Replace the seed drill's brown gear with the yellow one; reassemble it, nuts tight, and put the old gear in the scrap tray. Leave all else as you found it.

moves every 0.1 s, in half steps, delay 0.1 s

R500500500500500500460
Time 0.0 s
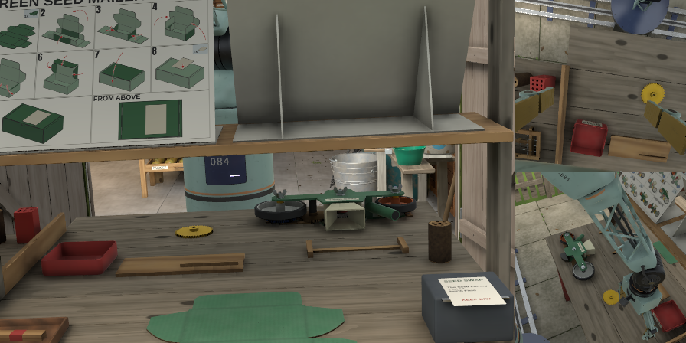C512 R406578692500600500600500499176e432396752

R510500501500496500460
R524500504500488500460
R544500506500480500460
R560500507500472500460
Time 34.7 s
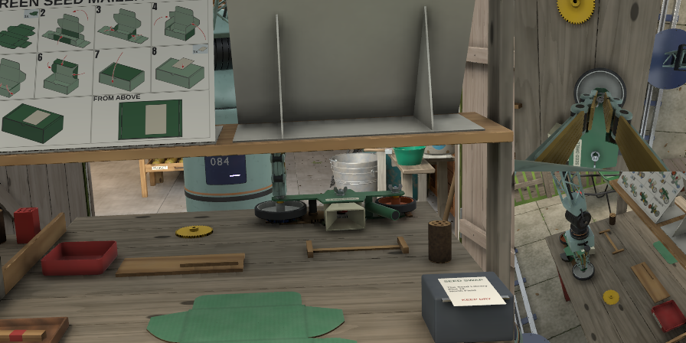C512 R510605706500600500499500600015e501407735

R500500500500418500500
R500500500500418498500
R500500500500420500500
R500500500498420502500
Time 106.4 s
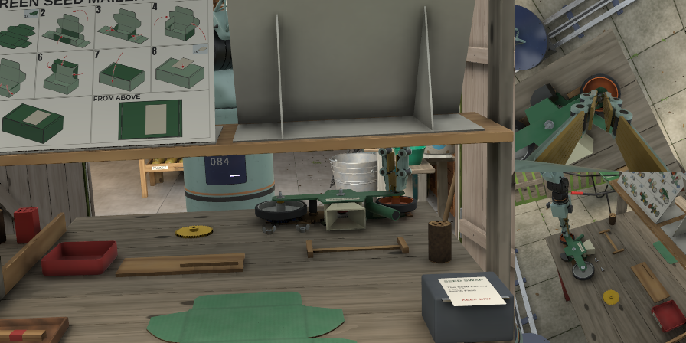C512 R581606705500600500584500445015e547417748

R500500500500420500500
R500500500500418500500
R500500500500418500500
R500500500500420500500
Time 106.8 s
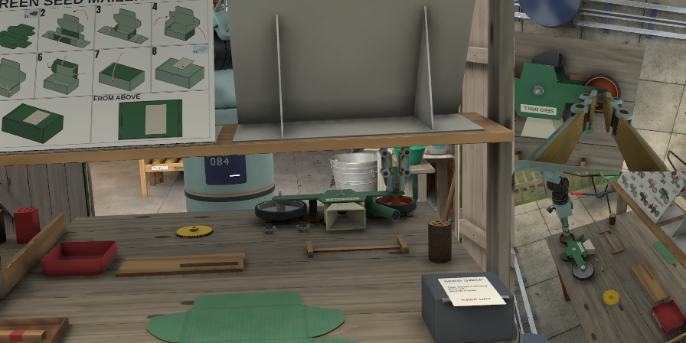C512 R581606705500600500600500505015e547417748

R500500500500420500500
R500500500500420500500
R500500500500420500500
R500500500500420500500
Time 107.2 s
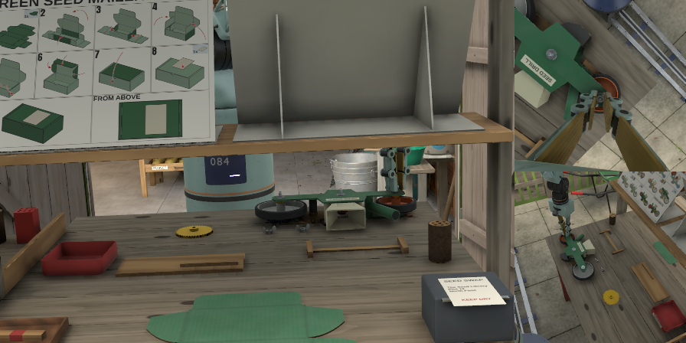C512 R581606705500600500579500562015e547417748

R500500500500420500500
R500500500500420500500
R500500500500420500500
R500500500500420500500
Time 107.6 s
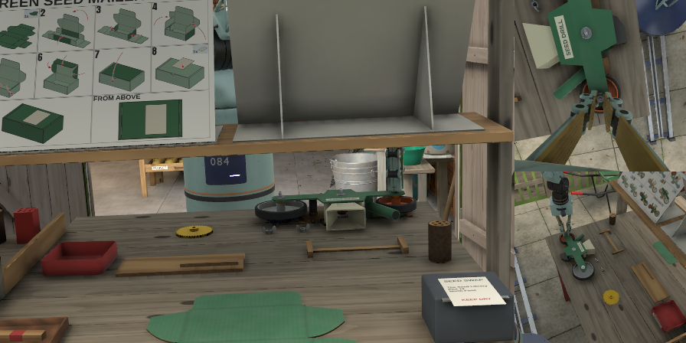C512 R581606705500600500528500596015e547417748

R500500500500420500500
R500500500500420500500
R500500500500420500500
R500500500500420500500
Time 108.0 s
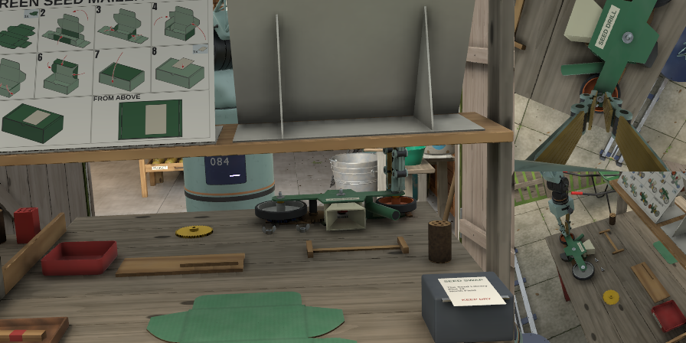C512 R581606705500600500466500594015e547417748

R500500500500420500500
R500500500500420500500
R500500500500420500500
R500500500500418500500
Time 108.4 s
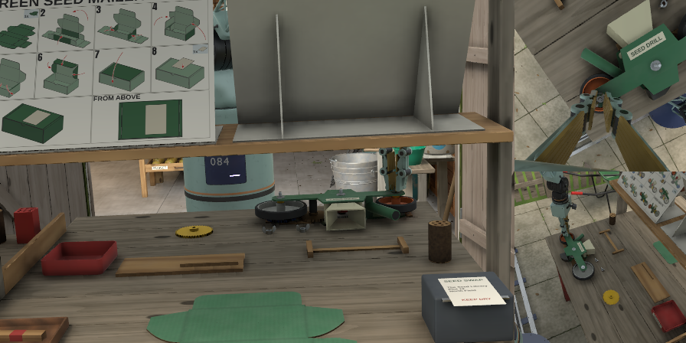C512 R581606705500600500418500557015e547417748

R500500500500420500500
R500500500500420500500
R500500500500420500500
R500500500500420500500
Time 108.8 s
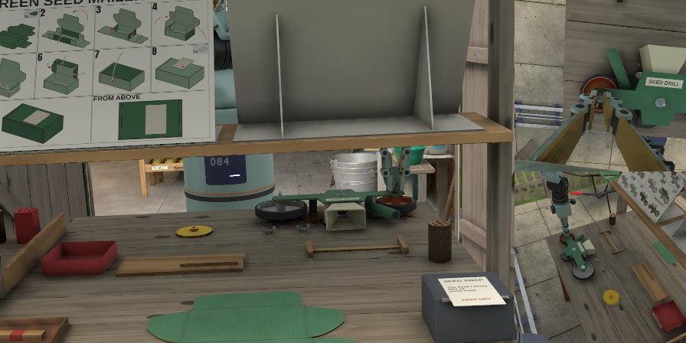C512 R581606705500600500400500498015e547417748

R500500500500420500500
R500500500500444500500
R500500500500478500500
hold
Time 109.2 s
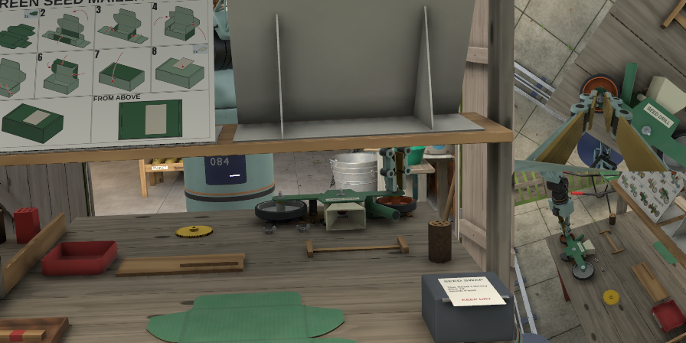C512 R581606705500600500412500452015e547417748

hold
R500500500500506500526
R500500500500514500500
R500500500500526500500
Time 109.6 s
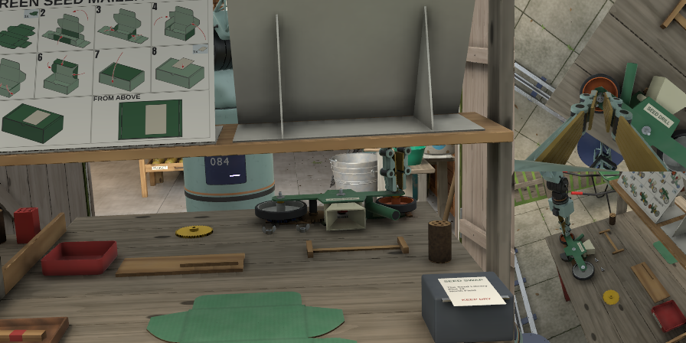C512 R581606705500600500411500455015e547417748

R500500500500538500500
R500500500500556500500
R500500500500572500500
R500500500500578500500
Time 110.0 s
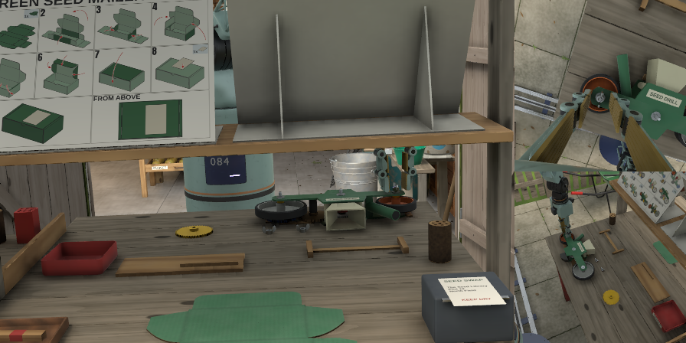C512 R581606705500600500401500489041e547417748

R500500500500578500500
R500500500500576500500
R500500500500578500500
R500500500500578500500
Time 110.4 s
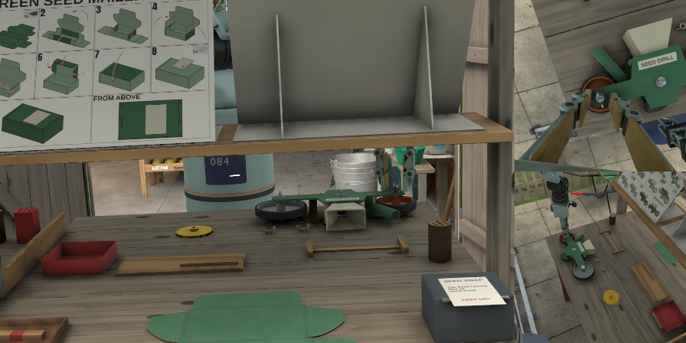C512 R581606705500600500412500547041e547417748

R500500500500578500500
R500500500500578500500
R500500500500578500500
R500500500500576500500
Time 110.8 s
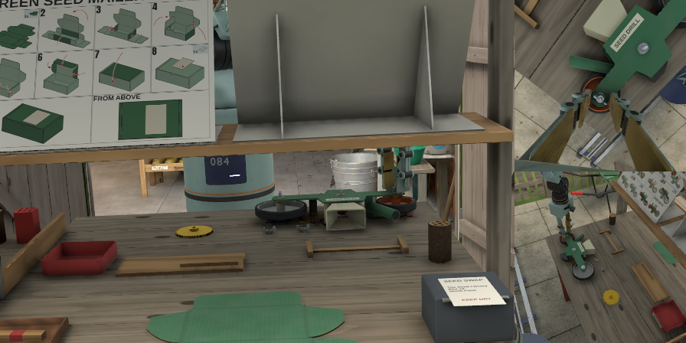C512 R581606705500600500462500592041e547417748

R500500500500576500500
R500500500500578500500
R500500500500578500500
R500500500500578500500
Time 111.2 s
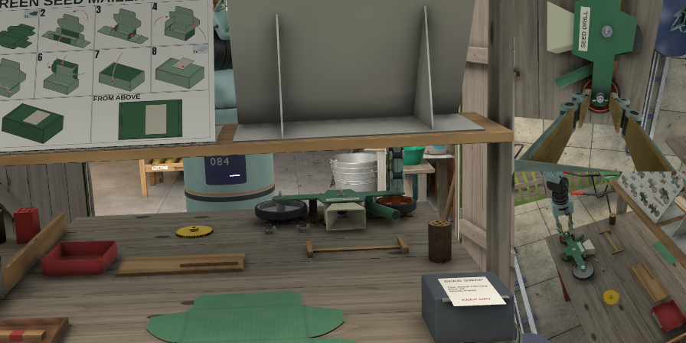C512 R581606705500600500520500598041e547417748

R500500500500578500500
R500500500500578500500
R500500500500578500500
R500500500500578500500
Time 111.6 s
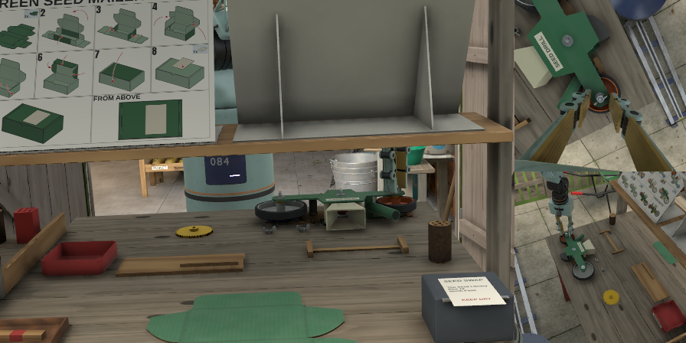C512 R581606705500600500567500574041e547417748

R500500500500578500500
R500500500500578500500
R500500500500576500500
R502500500500576500500
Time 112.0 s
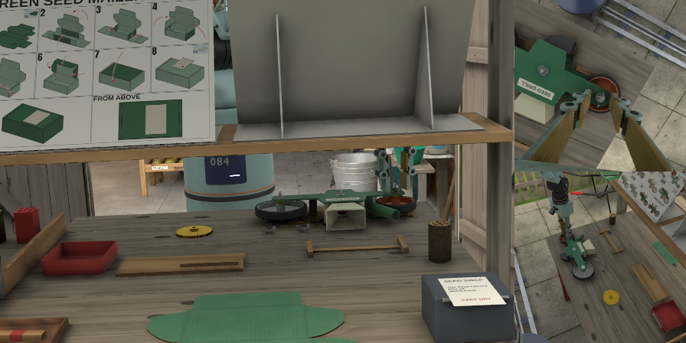C512 R581606705500600500597500522041e547417748

R502500500500578500500
R500500500500578500500
R498500500500578500500
R500500500500578500500
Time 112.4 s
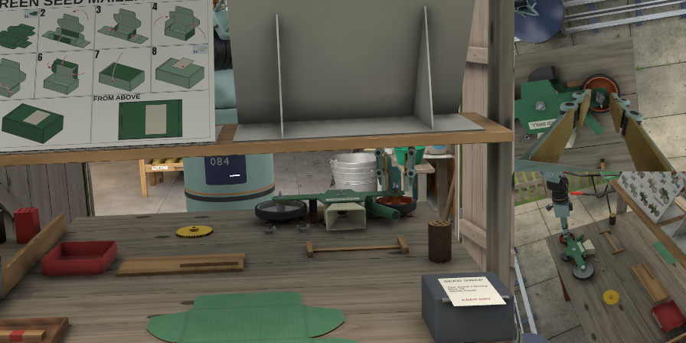C512 R581606705500600500593500463041e547417748

R500500500500578500500
R500500500500576500500
R500500500500576500500
R500500500500578500500
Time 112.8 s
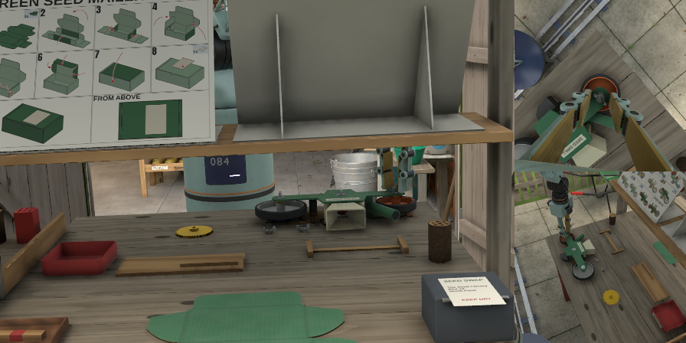C512 R581606705500600500556500417041e547417748

R500502500500578500500
R500500500500578500500
R500500500500578500500
R500500500500578500500
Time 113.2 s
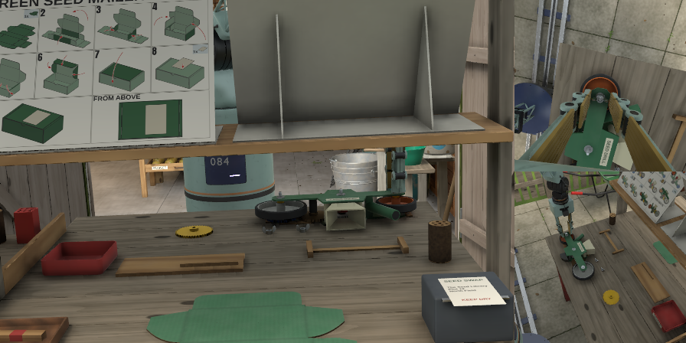C512 R581606705500600500499500400041e547417748

R500500500500578500500
R500500500500576500500
R500500500500566500500
R500500500500538500500
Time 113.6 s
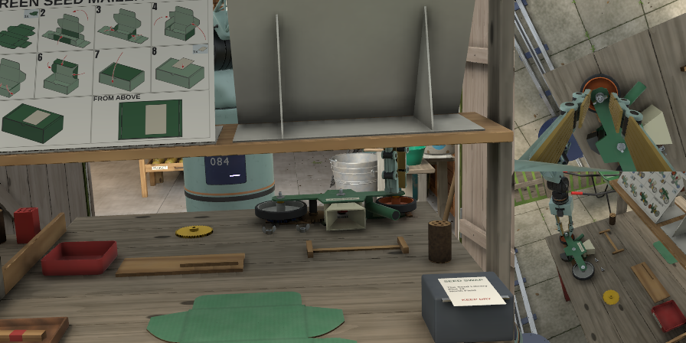C512 R581606705500600500443500418041e547417748

hold
hold
hold
R500500500500500500460
hold
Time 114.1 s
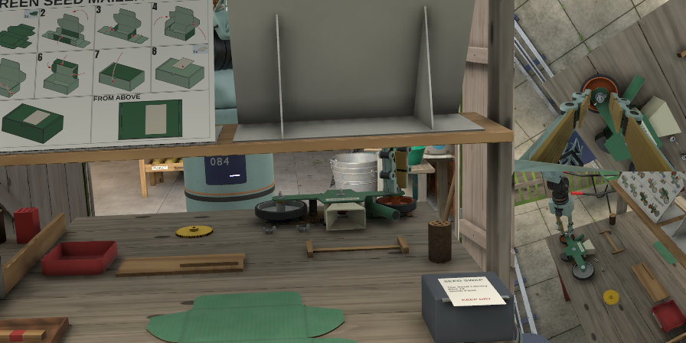C512 R581606705500600500435500424041e547417748

hold
hold
hold
hold
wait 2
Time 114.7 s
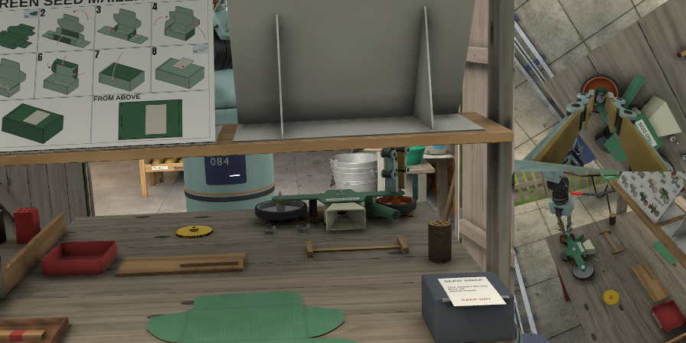C512 R581606705500600500435500424019e547417748

hold
hold
R500500500500488500500
R500500500500458500500
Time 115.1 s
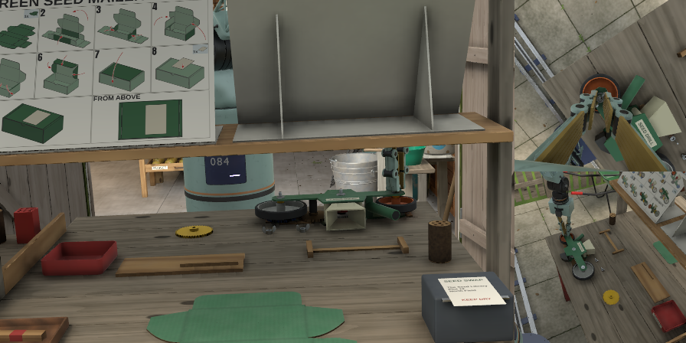C512 R581606705500600501436500424015e547417748

R500500500498432500500
R500500500498422500500
R500500500500420500500
R500500500500420500500
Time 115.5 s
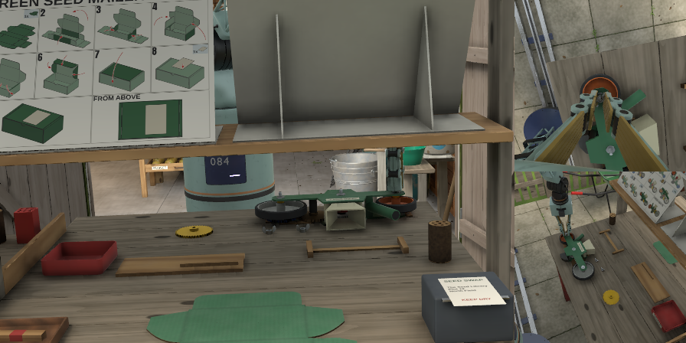C512 R581606705500600500474500403015e547417748

R500500500500420500500
R500500500500420500500
R500500500500420500500
R500500500498420500500
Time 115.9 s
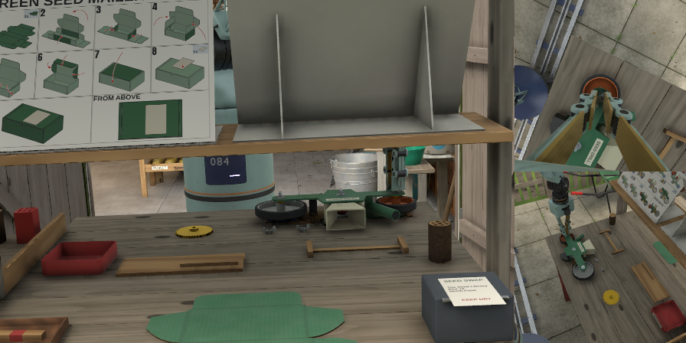C512 R581606705500600501535500406015e547417748

R500500500500420500500
R500500500500420500500
R500500500500420500500
R500500500500420500500
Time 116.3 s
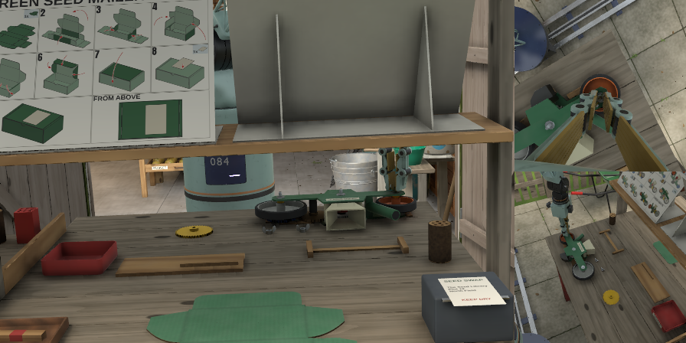C512 R581606706500600500583500445015e547417748

R500500500500420500500
R500500500498420500500
R500500500500420500500
R500500500500420500500
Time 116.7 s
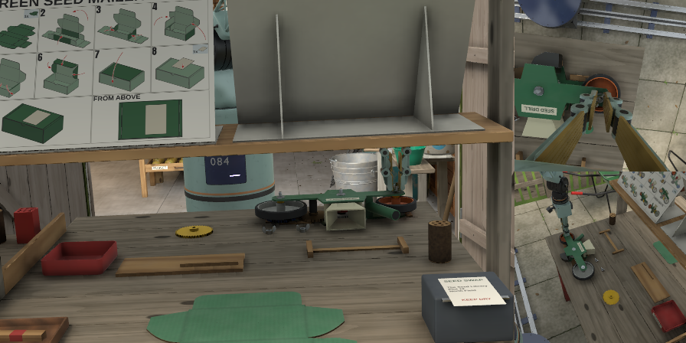C512 R581606706500600500600500504015e547416748

R500500500500420500500
R500500500498420500500
R500500500500418500500
R502500500500418500500
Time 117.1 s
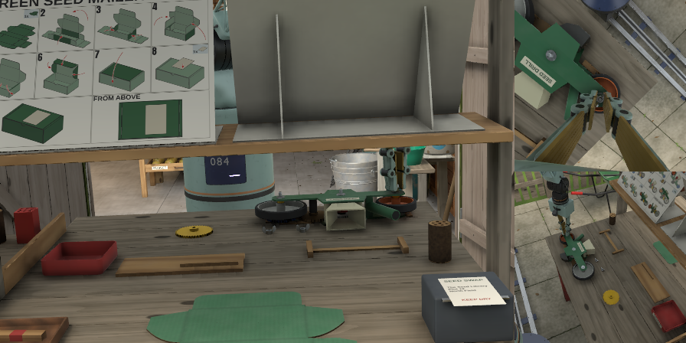C512 R581606706500600500579500561015e547416748

R500500500500420500500
R500500500498420500500
R500500500500420500500
R500500500500422500500
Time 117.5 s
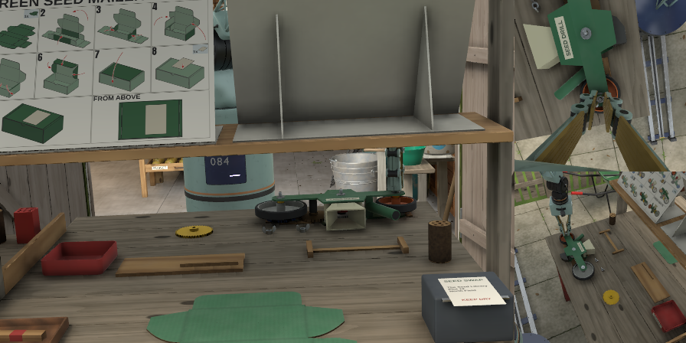C512 R581606706500600500528500596015e547416748

R502500500498420500500
R500500500500420500500
R500500500502418500500
R500500500500420500500
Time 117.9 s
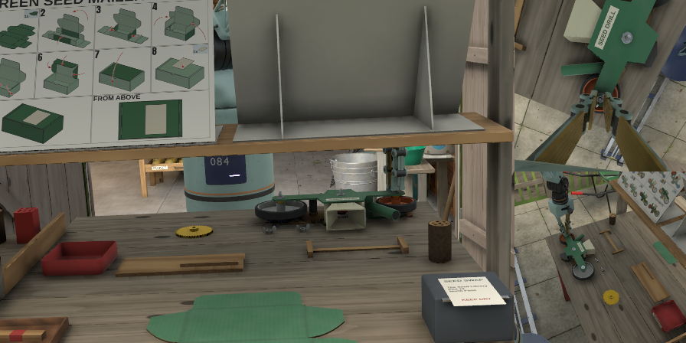C512 R581606705500600500467500595015e546417748

R500500500498420500500
R500500500500420500500
R500500500500420500500
R500500500500418500500
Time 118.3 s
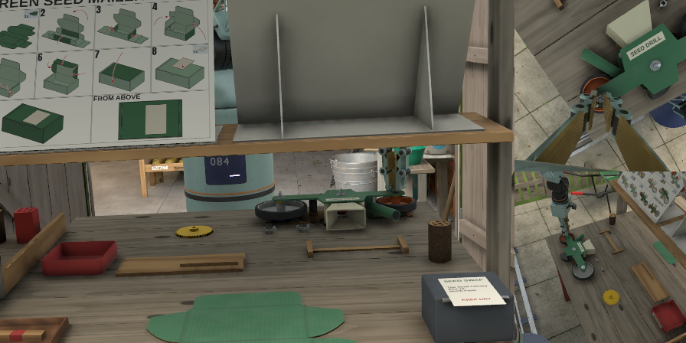C512 R581606705500600501414500551015e547417748

R500500500498420500500
R500500500500420500500
R500500500500420500500
R500500500500420500500
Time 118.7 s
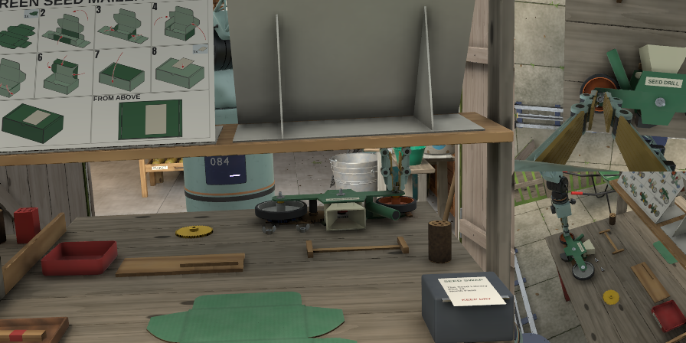C512 R581606705500600500400500499015e547417748

R500500500500430500500
R500500500500462500500
R500500500500490500500
hold
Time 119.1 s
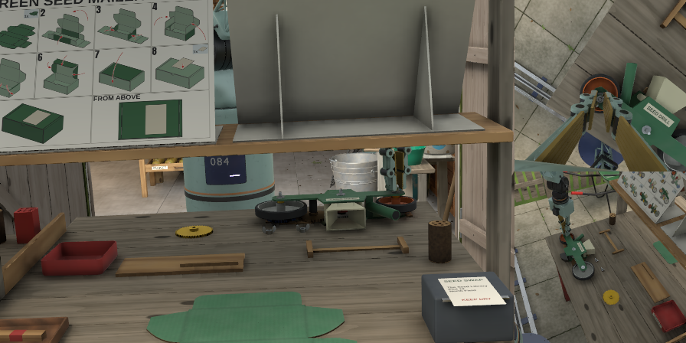C512 R581606705500600500412500453015e547417748

hold
R500500500500506500526
R500500500500514500500
R500500500500526500500
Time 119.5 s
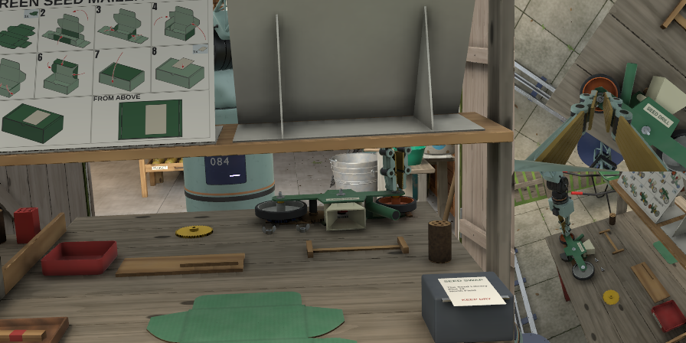C512 R581606705500600500411500454015e547417748

R500500500500538500500
R500500500500556500500
R500500500500570500500
R500500500500576500500
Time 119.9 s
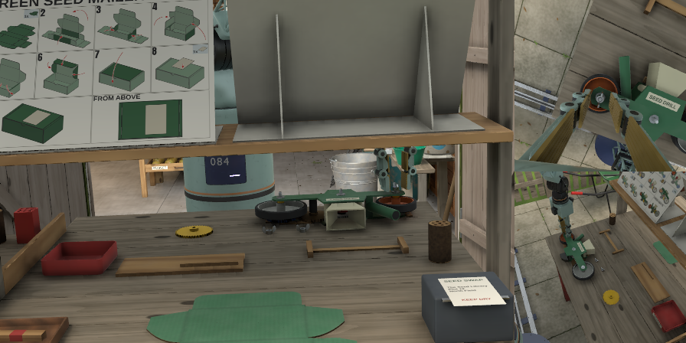C512 R581606705500600500402500482041e547417748

R500500500500578500500
R500500500500578500500
R500500500500578500500
R500500500500578500500
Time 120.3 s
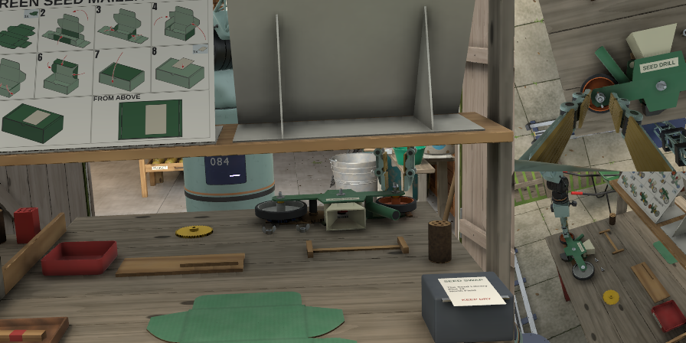C512 R581606705500600500409500541041e547417748

R500500500500578500500
R500500500500578500500
R500500500500578500500
R500500500500578500500
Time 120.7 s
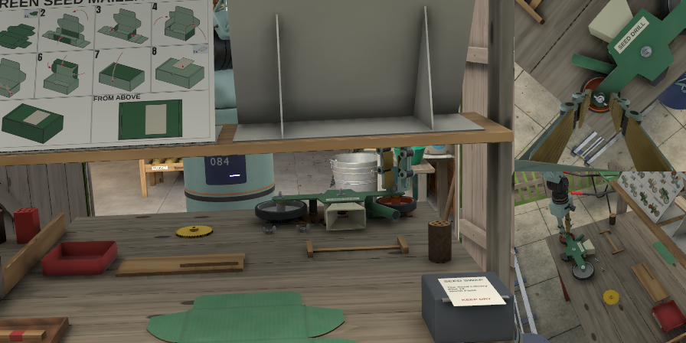C512 R581606705500600500448500586041e547416748

R500500500500576500500
R500500500500578500500
R500500500500578500500
R500500500500578500500
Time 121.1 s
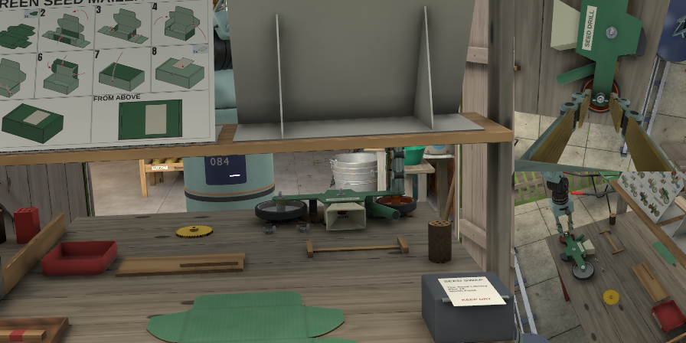C512 R581606705500600500506500600041e547416748

R500500500500578500500
R500500500500576500500
R500500500500576500500
R500500500500578500500
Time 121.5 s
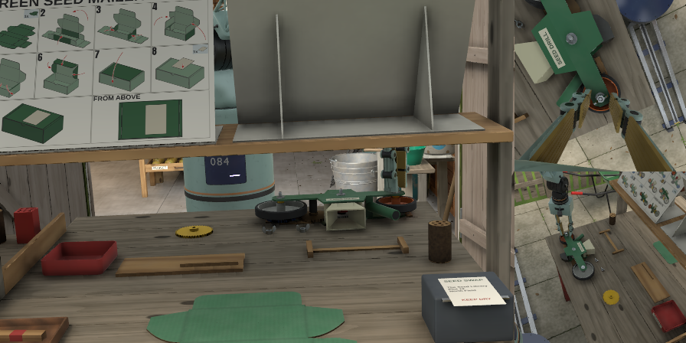C512 R581606705500600500562500579041e547416748

R500500500500578500500
R500500500500578500500
R500500500500576500500
R500500500500576500500
